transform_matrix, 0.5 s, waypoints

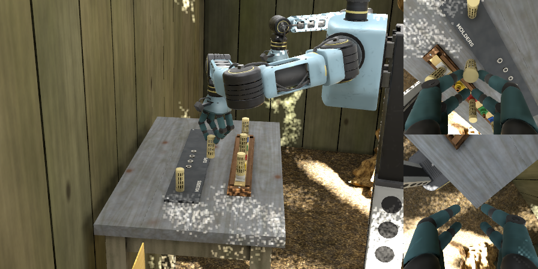R 339 -382 179, 0 0 -100, 86 -50 0, 34, tips 18 -25 131, 19 25 131, -19 25 131, -19 -26 131. L 419 148 139, 2 -1 -100, 90 -43 2, 20, tips 18 18 130, 19 -18 131, -19 -8 128, -19 9 128. Base. Camera -30 1675 734, 29 -89 -35, -95 -31 1
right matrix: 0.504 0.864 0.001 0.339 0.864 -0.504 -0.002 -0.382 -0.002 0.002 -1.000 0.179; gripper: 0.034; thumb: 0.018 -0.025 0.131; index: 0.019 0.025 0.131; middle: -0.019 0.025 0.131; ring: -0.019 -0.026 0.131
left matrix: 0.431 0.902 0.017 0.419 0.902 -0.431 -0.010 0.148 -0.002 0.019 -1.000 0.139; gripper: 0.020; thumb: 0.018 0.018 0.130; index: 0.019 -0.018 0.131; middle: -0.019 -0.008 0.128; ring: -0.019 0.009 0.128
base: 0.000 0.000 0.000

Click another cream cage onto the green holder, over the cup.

right matrix: 0.504 0.864 0.000 0.339 0.864 -0.504 -0.002 -0.381 -0.002 0.001 -1.000 0.179; gripper: 0.035; ring: -0.019 -0.025 0.131
left matrix: 0.770 0.638 0.016 0.343 0.638 -0.769 -0.030 0.091 -0.007 0.033 -0.999 0.136; gripper: 0.005; thumb: 0.018 0.012 0.129; index: 0.019 -0.009 0.128; middle: -0.019 -0.009 0.128
